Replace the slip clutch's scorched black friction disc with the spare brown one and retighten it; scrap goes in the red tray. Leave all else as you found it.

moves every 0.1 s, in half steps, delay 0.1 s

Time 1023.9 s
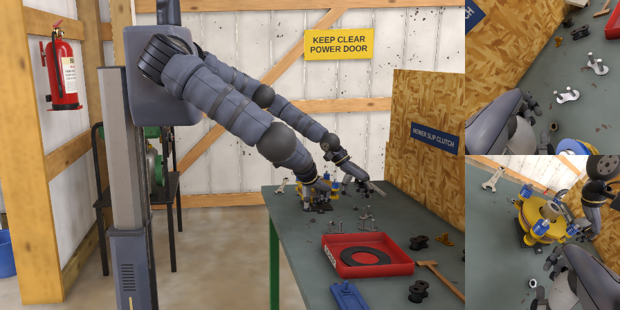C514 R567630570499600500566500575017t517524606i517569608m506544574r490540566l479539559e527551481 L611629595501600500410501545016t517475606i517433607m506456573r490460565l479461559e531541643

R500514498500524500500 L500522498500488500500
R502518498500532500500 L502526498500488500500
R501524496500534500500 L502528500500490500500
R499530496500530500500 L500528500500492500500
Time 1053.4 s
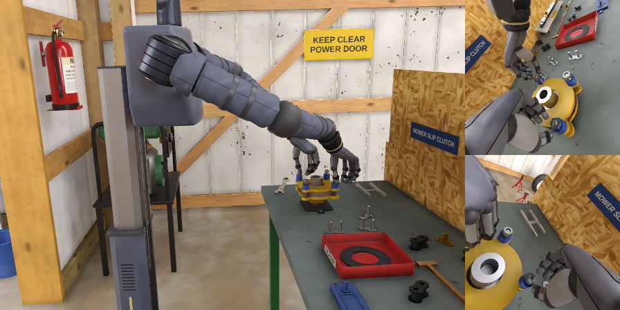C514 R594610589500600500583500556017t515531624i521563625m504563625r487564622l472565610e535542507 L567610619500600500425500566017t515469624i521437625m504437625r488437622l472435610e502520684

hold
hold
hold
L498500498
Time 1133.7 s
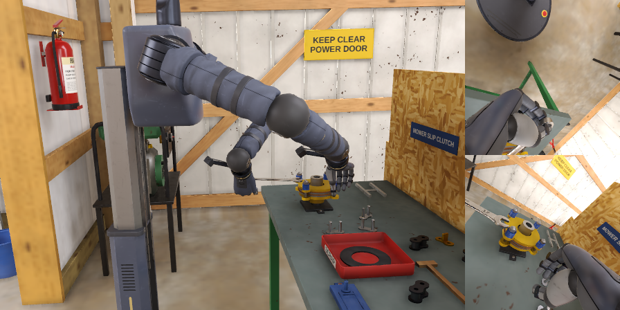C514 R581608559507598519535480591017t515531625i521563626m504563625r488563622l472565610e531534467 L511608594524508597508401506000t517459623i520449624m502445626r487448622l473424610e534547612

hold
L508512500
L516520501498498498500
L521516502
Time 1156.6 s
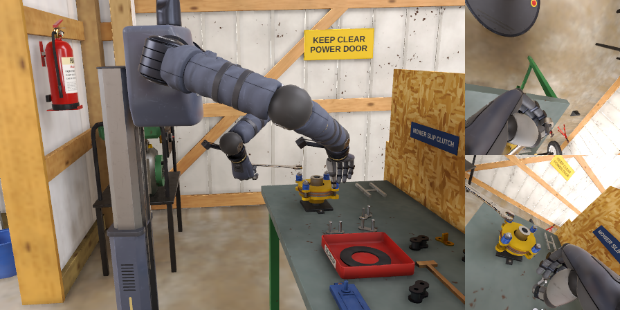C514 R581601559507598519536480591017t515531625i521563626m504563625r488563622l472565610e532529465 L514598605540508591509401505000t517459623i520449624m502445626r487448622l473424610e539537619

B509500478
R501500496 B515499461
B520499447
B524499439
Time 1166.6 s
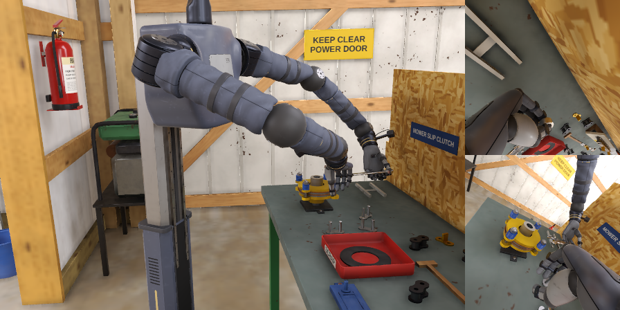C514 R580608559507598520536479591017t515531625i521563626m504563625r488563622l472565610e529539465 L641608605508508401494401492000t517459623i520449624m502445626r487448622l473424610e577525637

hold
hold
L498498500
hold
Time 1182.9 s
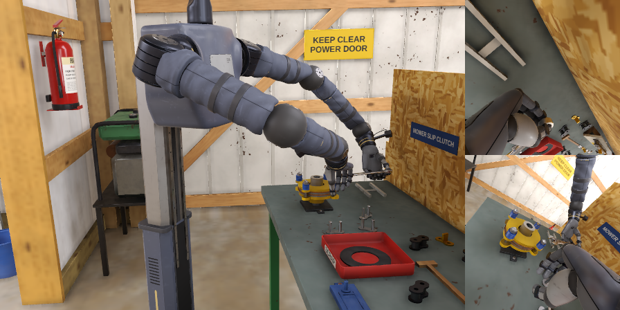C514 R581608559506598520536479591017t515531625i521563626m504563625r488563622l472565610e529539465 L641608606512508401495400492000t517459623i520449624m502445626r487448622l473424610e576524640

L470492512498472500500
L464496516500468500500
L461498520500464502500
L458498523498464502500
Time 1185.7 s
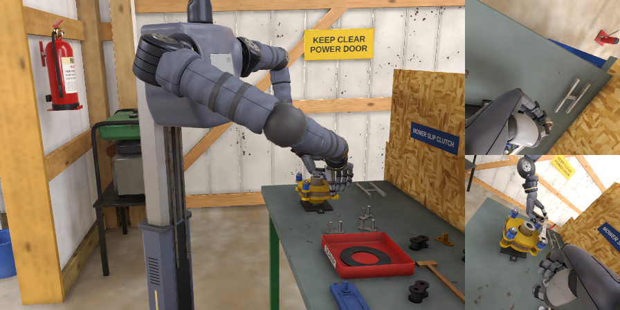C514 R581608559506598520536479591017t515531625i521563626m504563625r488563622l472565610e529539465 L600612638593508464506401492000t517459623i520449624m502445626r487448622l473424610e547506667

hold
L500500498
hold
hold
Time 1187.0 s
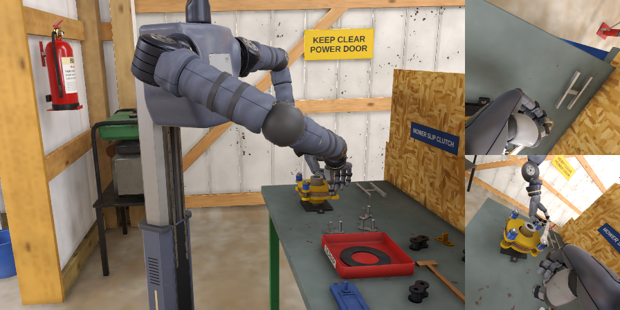C514 R580608559507598520535479591017t515531625i521563626m504563625r488563622l472565610e529539465 L603612636590509458505401492000t517459623i520449624m502445626r487448622l473424610e548507666

hold
L517498492498504500500
L522498489498506500500
L526496488500506500500
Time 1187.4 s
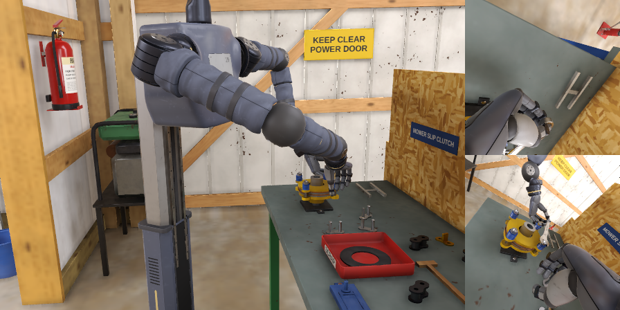C514 R580608559507598520535479591017t515531625i521563626m504563625r488563622l472565610e529539465 L603612636590509458506401492000t517459623i520449624m502445626r487448622l473424610e548507666

L530496486500508498500
L532496485498508498500
R505502497 L532498485498508500500
L531498483500508500500
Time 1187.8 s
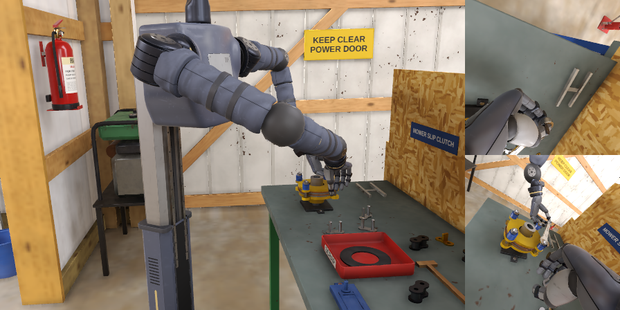C514 R580608559507598519535479591017t515531625i521563626m504563625r488563622l472565610e529539465 L605612635588509452505400492000t518459623i520449624m502444626r487448623l473424610e548507666

L531496483500508498500
L531496483498508498500
L531498483498508500500
L531498481500508500500
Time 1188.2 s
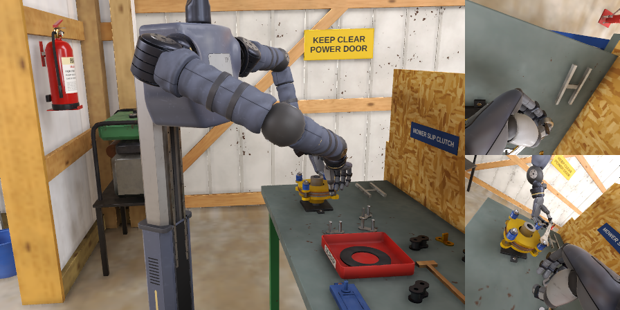C514 R580608559507598519535479591017t515531625i521563626m504563625r488563622l472565610e529539465 L607612634585508448505400491000t517459623i520449624m502444626r487448623l473424610e548507666

L531496481500508498500
L533496481498508498500
L534496479498508498500
L530498479500508500500
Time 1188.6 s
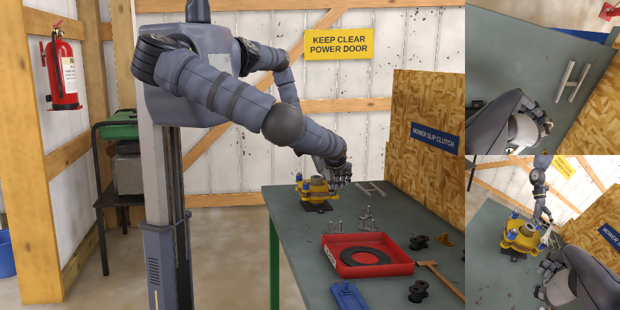C514 R580608559507598519535479591017t515531625i521563626m504563625r488563622l472565610e529539465 L610612633582508443504400491000t517459623i520449624m502444626r487448623l473424610e549508666

L532496479500508500500
L504498497498498500500
L502498498498496498500
hold
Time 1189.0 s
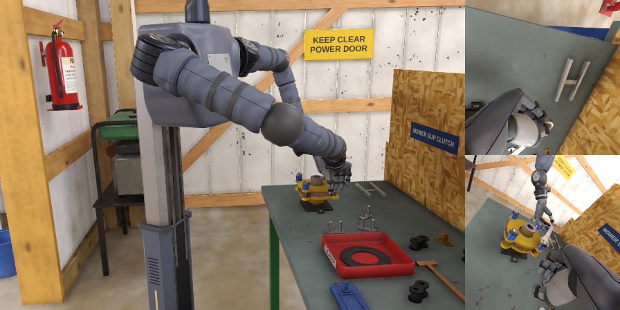C514 R580608559507598519535479591017t515531625i521563626m504563625r488563622l472565610e529539465 L610612634580508441504400491000t517459623i520449624m502444626r487448623l473424610e549508666

hold
hold
hold
L518496488
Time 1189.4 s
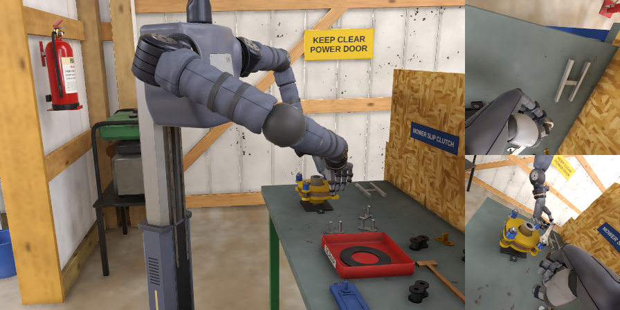C514 R580608559507598520536479591017t515531625i521563626m504563625r488563622l472565610e529539465 L610612634581508441504400491000t518459623i520449624m502444626r487448623l473424610e549508666

L523496483500502498500
L523496485
L521498485
hold
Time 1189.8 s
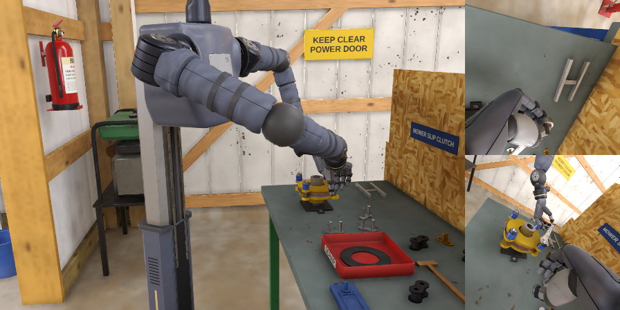C514 R580608559507598520535479591017t515531625i521563626m504563625r488563622l472565610e529539465 L610612633580508441503400491000t518459623i520449624m502444626r487448623l473424610e549508666

L521496485
L519496486
L510496490500494498500
L503496493500488498500
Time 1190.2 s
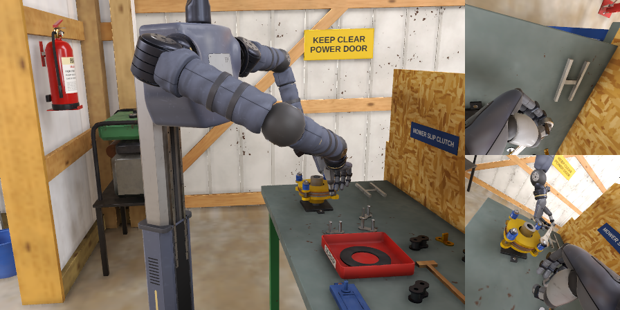C514 R580608559507598519535479591017t515531625i521563626m504563625r488563622l472565610e529539465 L610612633580508441503400491000t517459623i520449624m502444626r487448623l473424610e549508666

L498498498498486500500
L495498505498488500500
L497498517
L502494530
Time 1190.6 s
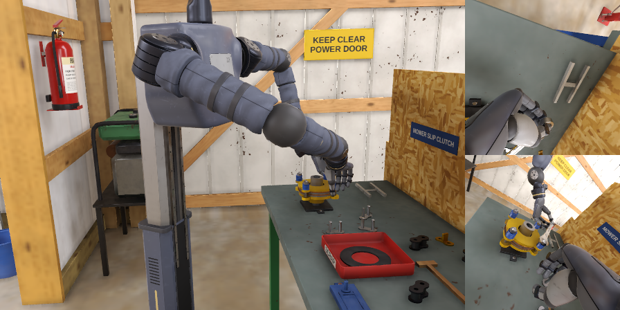C514 R581608559507598520536479591017t515531625i521563626m504563625r488563622l472565610e529539465 L609612634585508448504400491000t517459623i520449624m502445626r487448622l473424610e549508666

L508484539
R501500504 L507476535
L504482520
L499492504500498500500
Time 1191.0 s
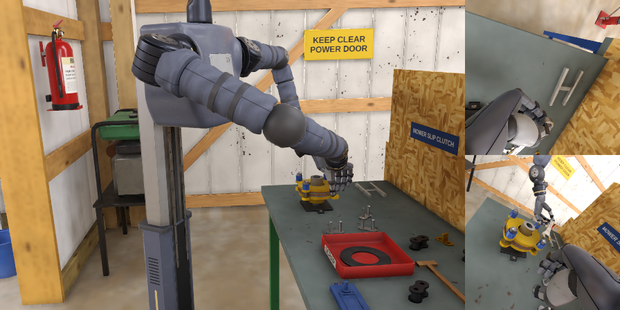C514 R581608559506598520536479591017t515531625i521563626m504563625r488563622l472565610e529539465 L610609640586508449504400491000t517459623i520449624m502445626r487448622l473424610e546505667

L499496496
R499500496 L501496494
L502498498
hold
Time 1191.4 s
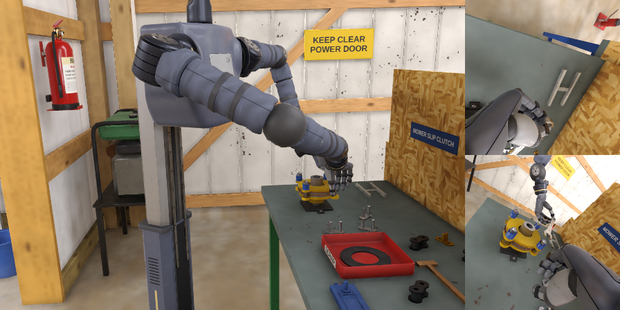C514 R581608559507598520535479591017t515531625i521563626m504563625r488563622l472565610e529539465 L610608640586508450503400491000t517459623i520449624m502445626r487448622l473424610e546504668

hold
L498500500
L496500501
hold
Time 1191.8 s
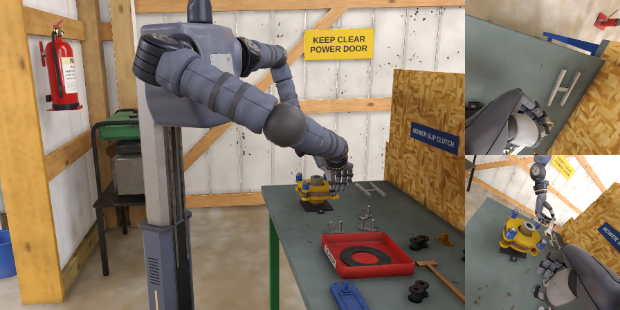C514 R581608559506598520536479591017t515531625i521563626m504563625r488563622l472565610e529539465 L610608641586508450503400491000t517459623i520449624m502445626r487448622l473424610e546504668

hold
hold
L484492513498498500500
L467486529498494500500
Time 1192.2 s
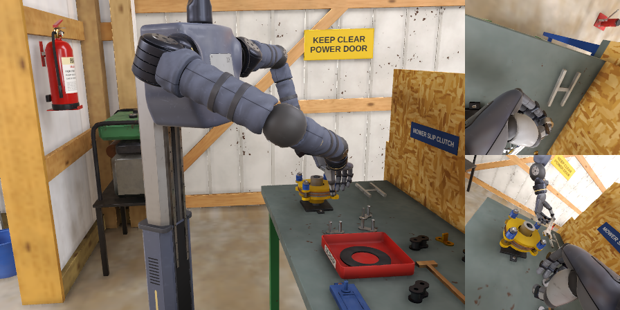C514 R581608559506598520536479591017t515531625i521563626m504563625r488563622l472565610e529539465 L610608641586508450504400491000t517459623i520449624m502445626r487448622l473424610e546504668

L445490548500492500500
L429496562500494500500
L423498569500496500500
L423502571498496500500
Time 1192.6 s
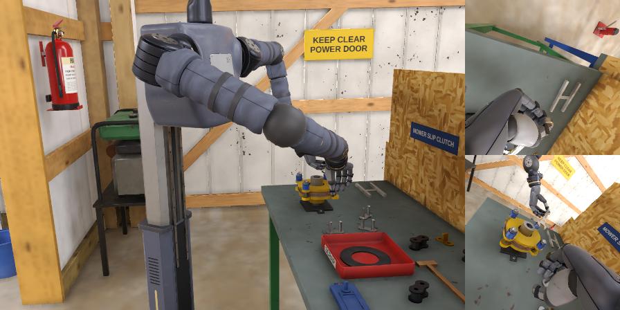C514 R581608559506598520536479591017t515531625i521563626m504563625r488563622l472565610e529539465 L599606651588508454504400491000t517459623i520449624m502445626r487448622l473424610e542500669

Re500500500 L424512569498496500500e519514492
L426524567500496500500e528538488
L429540562500496500500
L437552558e521586483
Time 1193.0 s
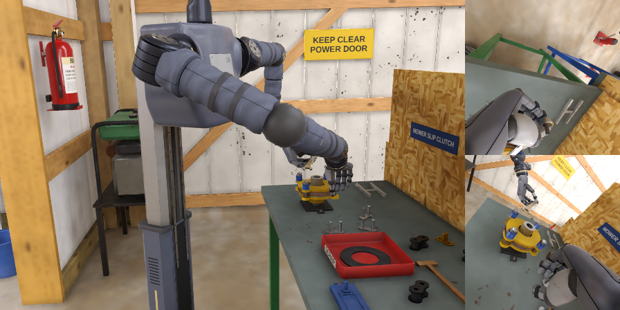C514 R581608559506598520536479591017t515531625i521563626m504563625r488563622l472565610e529539465 L582609666590508456505400491000t517459623i520449624m502445626r487448622l473424610e545503668

L438562554e503602485
L438568554500496500500e485606485
L440568555e468606484
L441566551500496500500
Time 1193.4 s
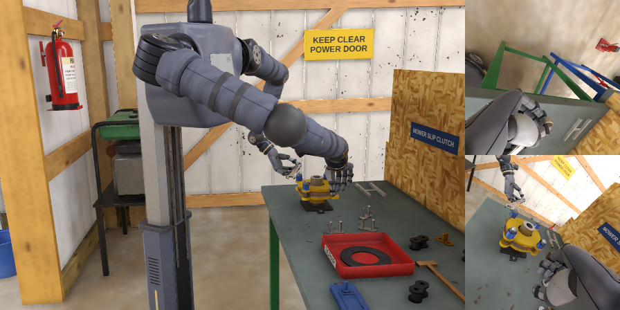C514 R581608559506598520536479591017t515531625i521563626m504563625r488563622l472565610e529539465 L569622679590508457504400491000t517459623i520449624m502445626r487448622l473424610e546524664

L455560538498496500500
L474554522
L492542510
L500530502
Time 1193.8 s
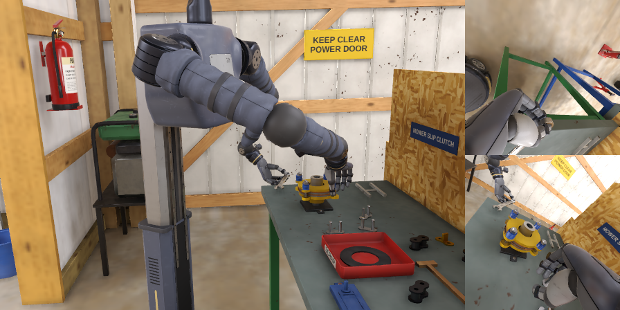C514 R581608559507598520535479591017t515531625i521563626m504563625r488563622l472565610e529539465 L559635688591507458504400492000t517459623i520449624m502445626r487448622l473424610e535544660

L502514500
hold
L500500500
hold
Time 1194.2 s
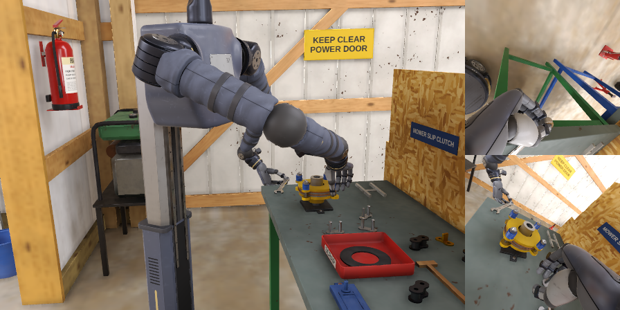C514 R581608559506598520536479591017t515531625i521563626m504563625r488563622l472565610e529539465 L559639688591507459504400492000t517459623i520449624m502445626r487448622l473424610e532548659

Lt500480491i500510496m502509496r501505498
Lt500494498i500503499m501503499r500502499
Lt500502500i500498500m500499500r500499500l500499500
Lt500503500i500497500m499498500r500497500l500497500
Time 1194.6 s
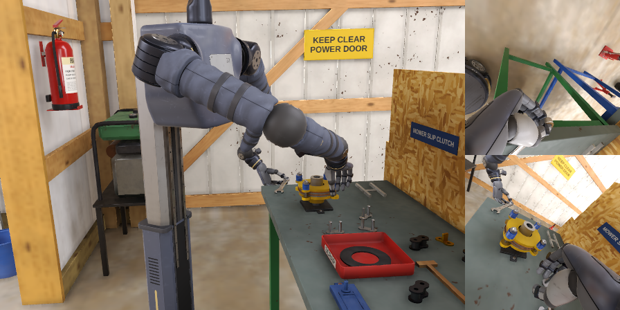C514 R581608559506598520536479591017t515531625i521563626m504563625r488563622l472565610e529539465 L559639688591507459505400492000t518459623i520448624m503445626r487448622l473424610e532548659

Lt500504500i500496500m499497500r500496500
Lt500505500i500496500m499496499r500496500l500495500
Lt498512500i500489500m501490499r500487500l501493500
Lt498509501i500490501r501489499l501495500
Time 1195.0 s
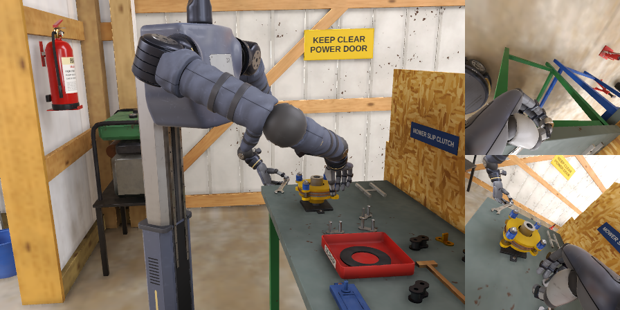C514 R581608559506598520536479591017t515531625i521563626m504563625r488563622l472565610e529539465 L559639688591507459505400492004t518463623i520445624m502442626r487445622l472421610e532548659

Li501492501m502494500r500495499l500498499
Lr500497499l499501500
Lt499501500m501500500r500498500l499502500
Ll500505500
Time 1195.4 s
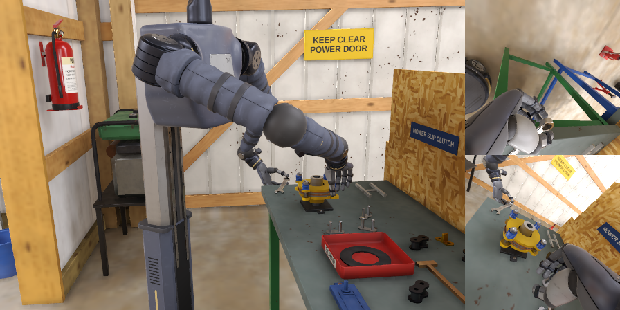C514 R581608559506598520535479591017t515531625i521563626m504563625r488563622l472565610e529539465 L559639688591507459505400492024t516472624i521434625m504433625r487435621l472416609e532548659

Ll500505500
Ll500506500
Ll500507500
Ll501508500
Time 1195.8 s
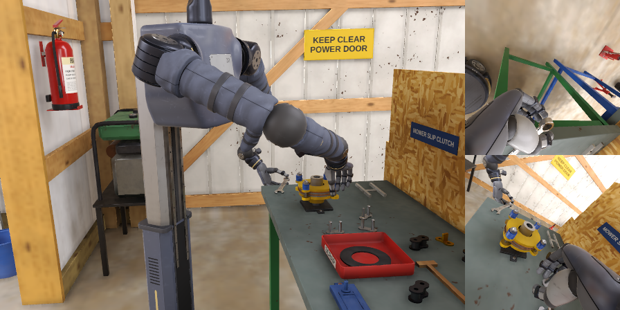C514 R581608559506598520536479591017t515531625i521563626m504563625r488563622l472565610e529539465 L559639688591507459505400492025t515473624i521434625m504433625r488433622l472422610e532548659

Ll501507500
L500498498
hold
hold
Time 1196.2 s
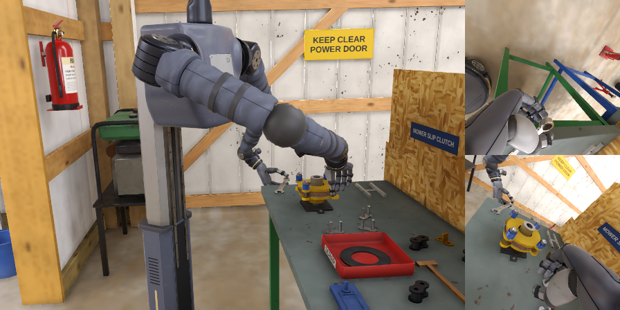C514 R581608559506598520536479591017t515531625i521563626m504563625r488563622l472565610e529539465 L559639688591507459505400492025t515473624i521434625m504433625r488433622l473430610e532548659

hold
L502500500498496502500
L502502500497490507500
L502502502496488509500
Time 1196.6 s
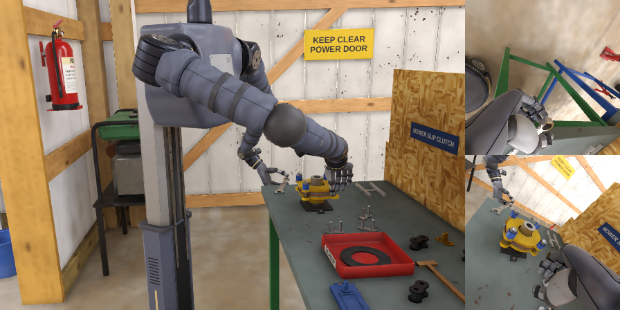C514 R581608559507598520536479591017t515531625i521563626m504563625r488563622l472565610e529539465 L559639688592508461506400493025t515473624i521434625m504433625r488433622l473431610e533548659

L502500502495490507500
L502500500497494505500
hold
hold
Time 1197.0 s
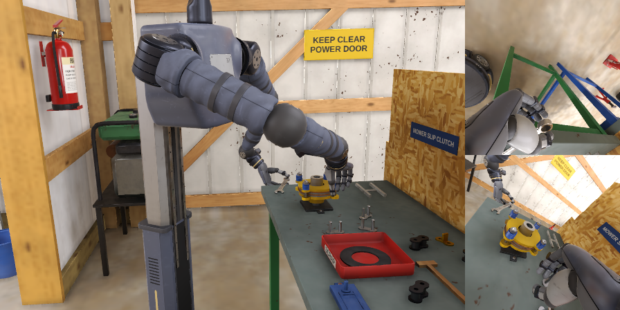C514 R581608559506598520536479591017t515531625i521563626m504563625r488563622l472565610e529539465 L560640688594512467511401496025t515473624i521434625m504433625r488433622l473431610e536545660

hold
Lt500496500i500505500m500505500r500505500l500505500
hold
Lt500496500i500505500m500505500r500505500l500505500
Lt500496500i500505500m500505500r500505500l500506500
Li500505500m500505500r500505500l500506500
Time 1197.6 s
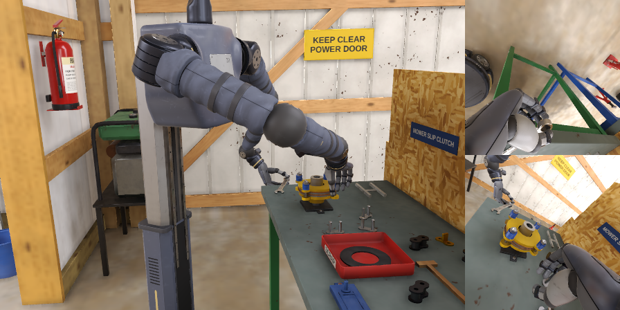C514 R581608559506598520536479591017t515531625i521563626m504563625r488563622l472565610e529539465 L560640688594512467511401496016t515469624i521438625m504438625r488437622l473436610e536545660

Lt500496500i500505500m500505500r500505500l500506500
Lt500496500i500506500m500505500r500505500l500506500
Lt500501500i500506500m500505500r500505500l500506500
Li500506500m500505500r500505500
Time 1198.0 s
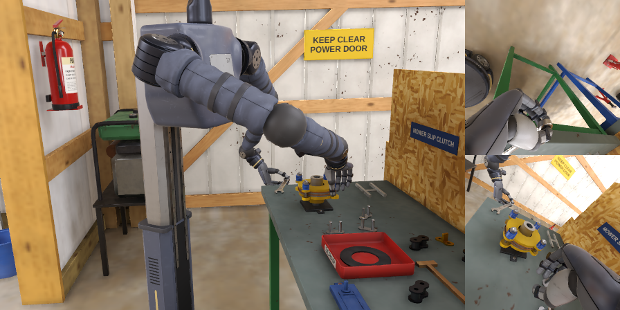C514 R581608559507598520536479591017t515531625i521563626m504563625r488563622l472565610e529539465 L560640688594512467511401496008t515466625i521444626m504443625r488443622l472443610e536545660

Lt500493498i500504498m500501499r500506500l500504499
Lt501489497
Lt501488498i499504498m500501499r500504500l500502500
Lt500491498i499505498m500503499r501503498
